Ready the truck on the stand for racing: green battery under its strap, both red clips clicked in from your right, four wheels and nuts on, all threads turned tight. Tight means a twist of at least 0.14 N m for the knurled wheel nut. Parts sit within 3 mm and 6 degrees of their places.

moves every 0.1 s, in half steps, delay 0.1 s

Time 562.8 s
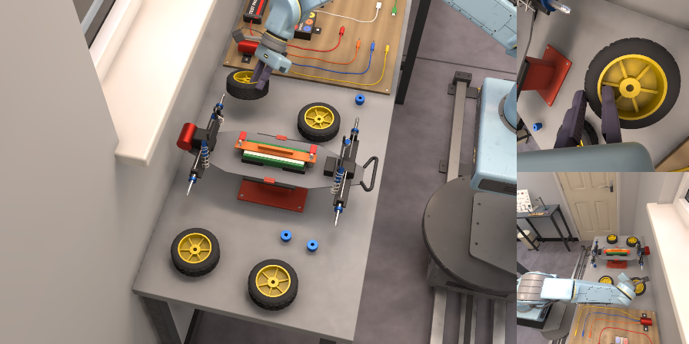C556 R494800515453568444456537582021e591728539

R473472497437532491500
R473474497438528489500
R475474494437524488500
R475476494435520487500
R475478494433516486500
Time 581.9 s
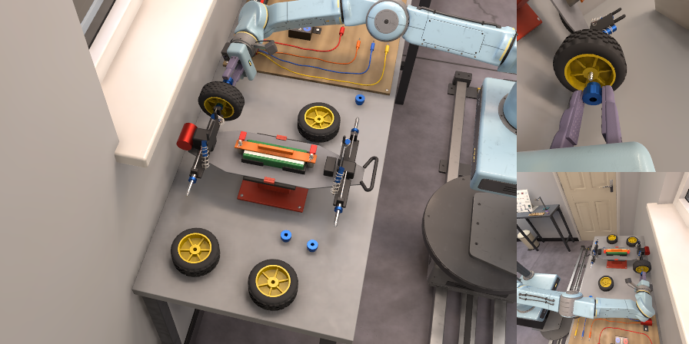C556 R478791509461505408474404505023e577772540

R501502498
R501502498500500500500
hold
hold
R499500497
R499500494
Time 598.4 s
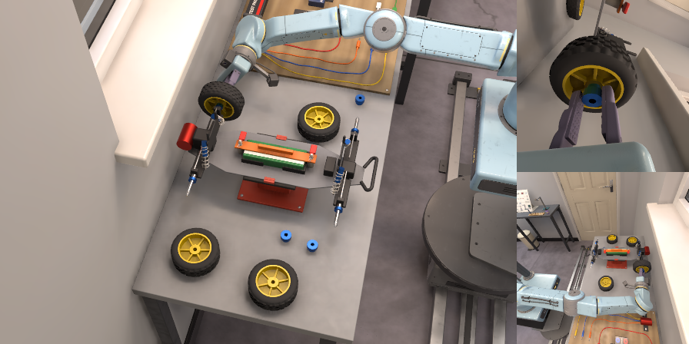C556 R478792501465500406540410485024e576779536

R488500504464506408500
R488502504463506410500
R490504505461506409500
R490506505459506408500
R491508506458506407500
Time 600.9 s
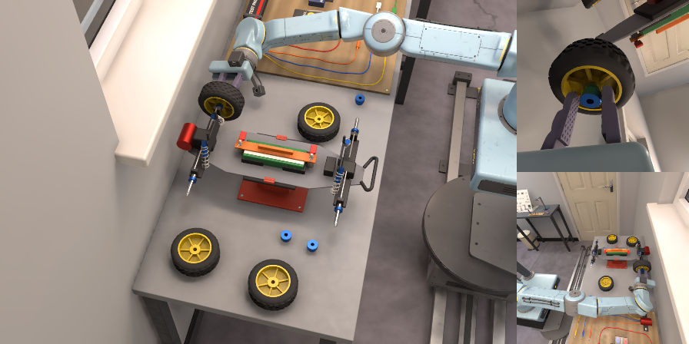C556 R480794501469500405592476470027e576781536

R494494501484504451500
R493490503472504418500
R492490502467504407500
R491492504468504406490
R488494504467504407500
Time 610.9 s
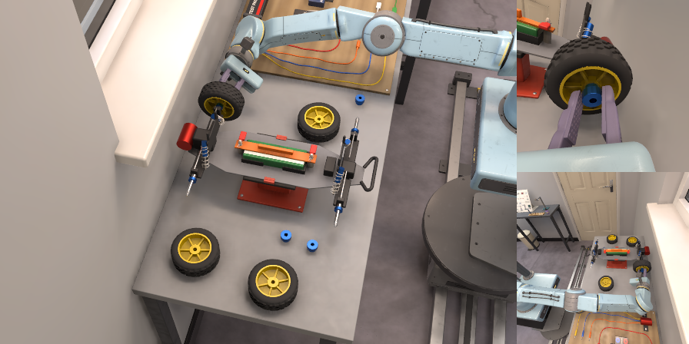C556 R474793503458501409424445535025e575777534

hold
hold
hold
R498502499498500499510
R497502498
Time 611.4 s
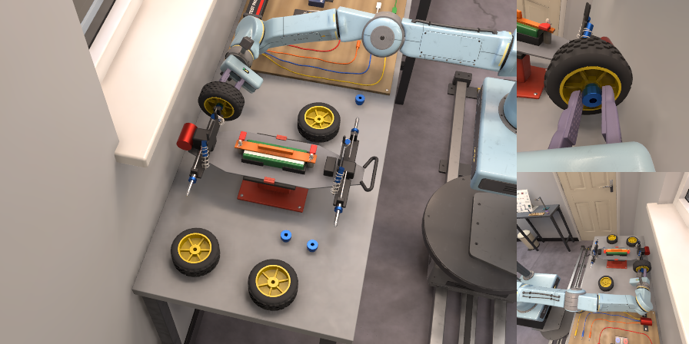C556 R474793503458500409424446535025e575778533

R494500498500500500500
R496498502e494542472
R501496513e499512497
R506498528e507492519
R509498534e508502517
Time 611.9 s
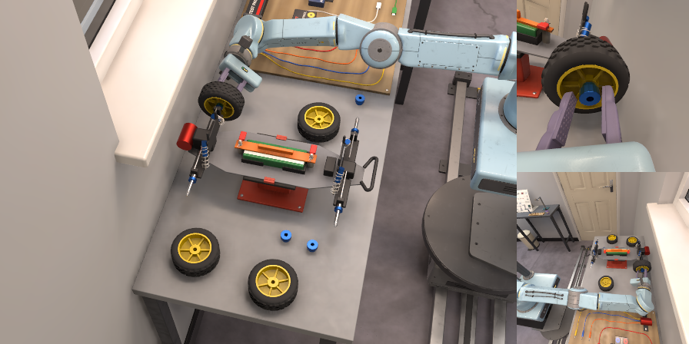C556 R474792506458500409424446535035e574783531

R508500531e504508512
R506500520
hold
hold
hold
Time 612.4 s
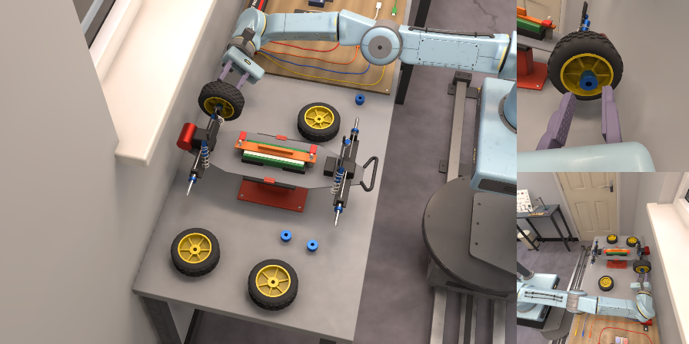C556 R475792510458500409424446535035e575784533

R502500501501500498493e503476514
R506502502503500495500
R515502502505500492500
R523506498510500488500
R529508495515502484500
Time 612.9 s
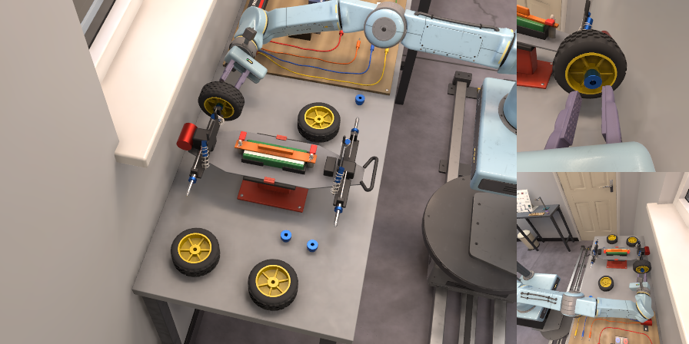C556 R477793510458505409421448534028e576775538

R538508493520502477500
R549510491524504470500
R561512487528506463500
R571512481533508459500
R583514477536512454500
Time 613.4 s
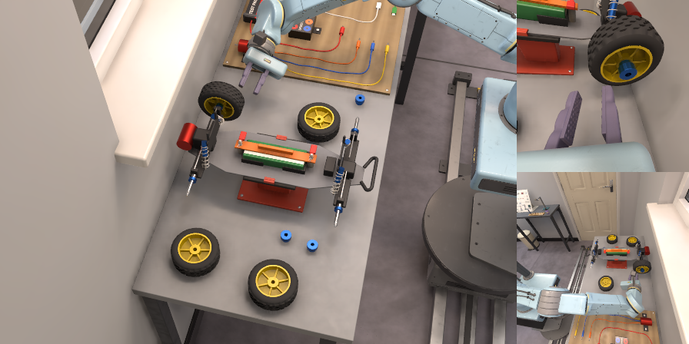C556 R490796507459534415411464528028e584747543

R596516476540514452500
R607518474542518453500
R615520472543520454500
R624518470543522459500
R622520473539522465500
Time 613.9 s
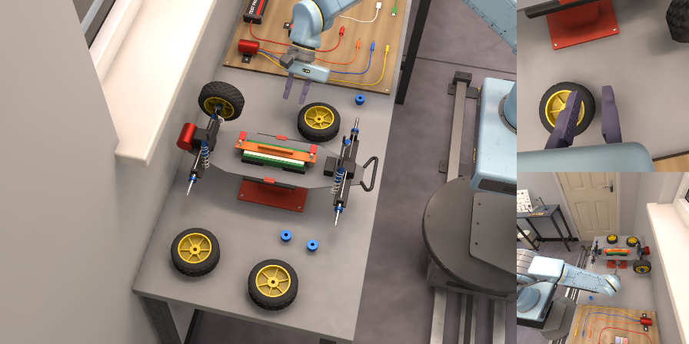C556 R519800501472577443407492535028e597714525

R608520479533518471500
R590518482526512478500
R557512489516508486500
R522506495
hold
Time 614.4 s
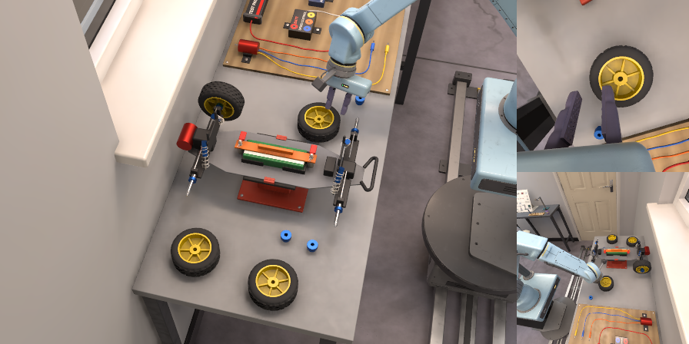C556 R541803497482592466411500546028e609699506

hold
hold
hold
R501502498
hold
hold
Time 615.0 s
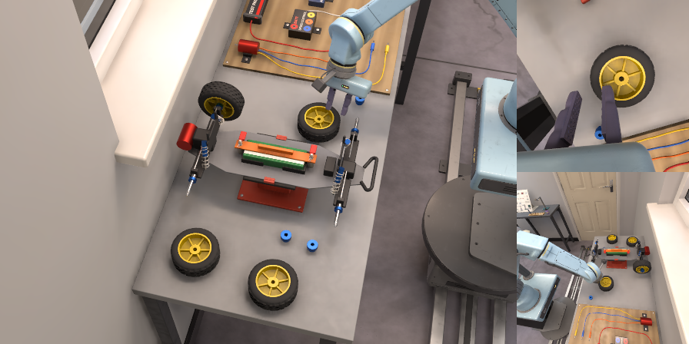C556 R541804496482592466411500546028e608699506

R501532498
R502560497498498499500
R501556498
R500534500500500500500
R500524500
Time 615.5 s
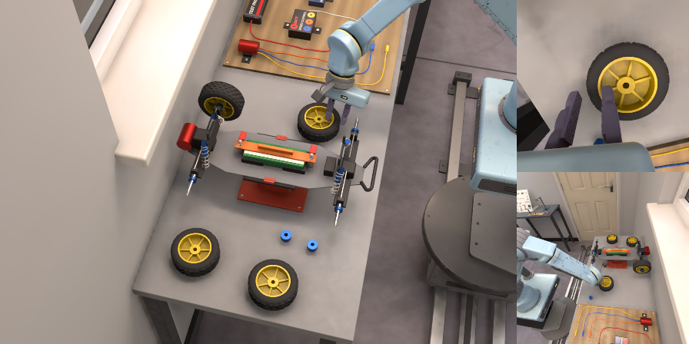C556 R542814496483592465411501546028e603703507

R500522500500500500483
R504514498
R507504497
hold
hold
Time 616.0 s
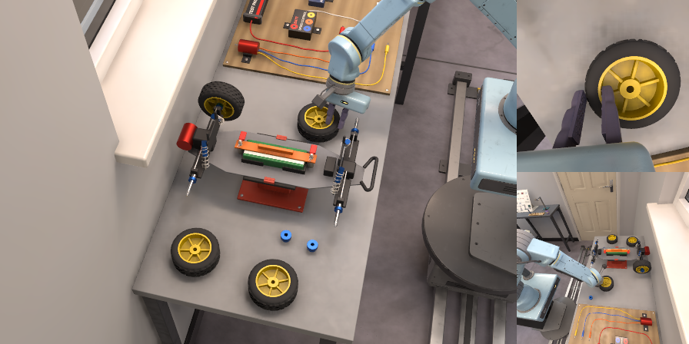C556 R542817496483592465411501546021e601705508

hold
R501490498
R503476499497502501500
R503452499483514504500
R505434503467526507500
R514430504452536508500
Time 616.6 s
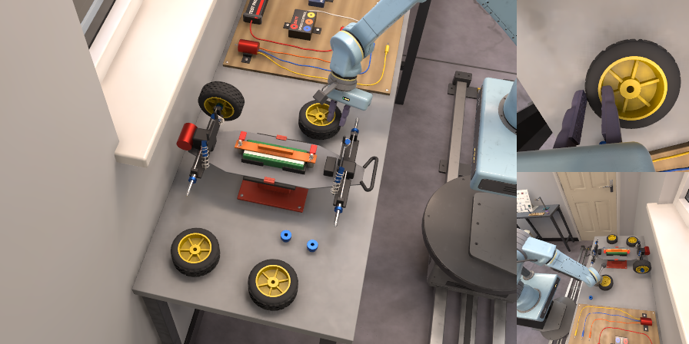C556 R543812495481590461413503549021e605702510

R519436503444540507500
R522442502436540504500
R524448503432536502500
R526458500431530501500
R527464498428528497500
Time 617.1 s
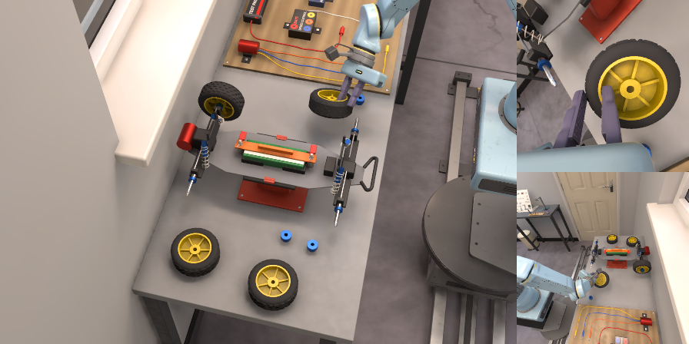C556 R549794496456556430436536568021e616698531

R528470494428522494500e496534576
R530474491426518493500
R532478487424512492500
R531484484428508494500
R531492482435504494500
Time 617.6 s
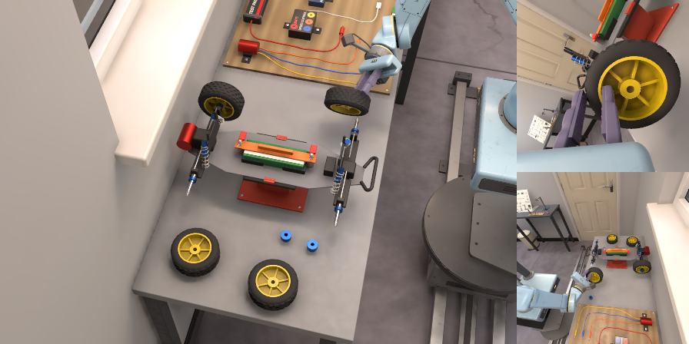C556 R556787494444511418449574544021e615707547

R529498481446500496500
R517500485468498498500
R506500494
hold
hold
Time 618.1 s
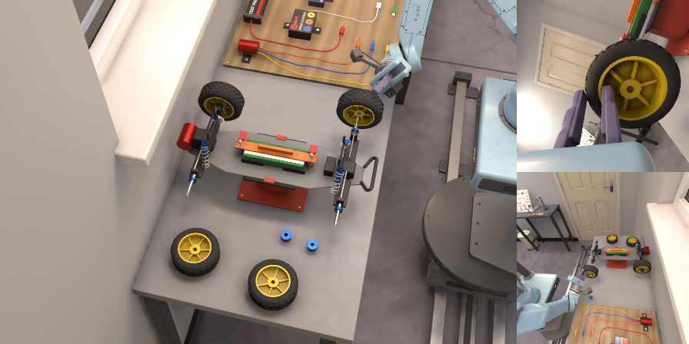C556 R561786490443480420452587513021e609722560

hold
R498500496
R495500492
R496500491
R496498491
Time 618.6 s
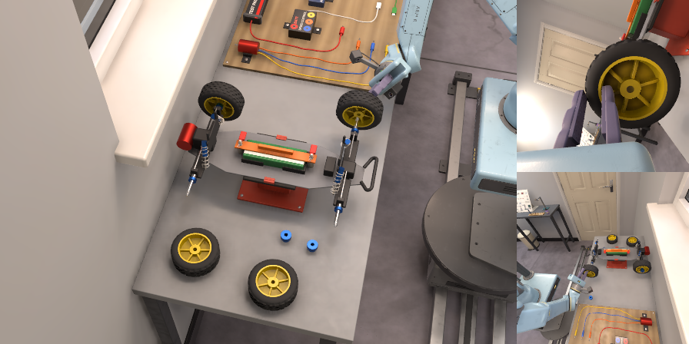C556 R561786489443480420452587513021e609722560

R496498491
R496500491
R498500489
R498500489
R498500489
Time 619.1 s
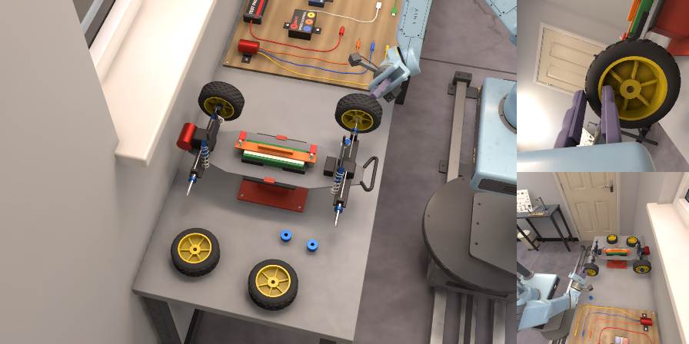C556 R560786486443480420452587513021e607722558

R498500492
R496500491
R498498489
R498498489
R499500490
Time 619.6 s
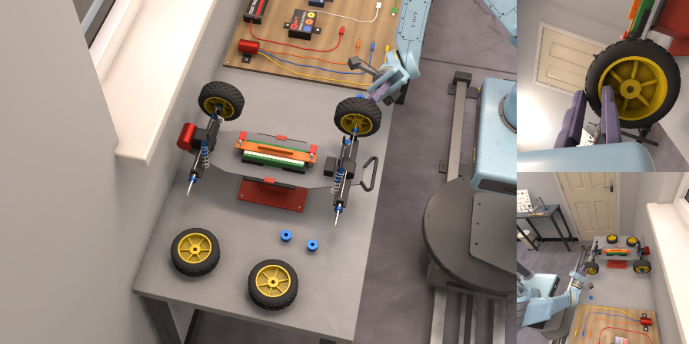C556 R559786484443480420452587513021e605722556

R498500492
R496500491
R498500489
R498500489
R498500489
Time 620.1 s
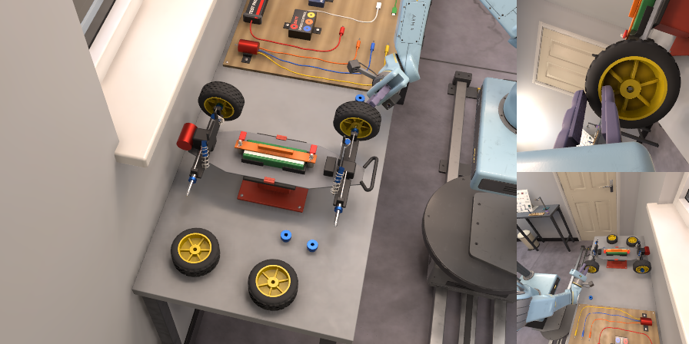C556 R559786481443480420452587513021e604723554

R496500491
R496500491
R498498489
R498498489
R499500490
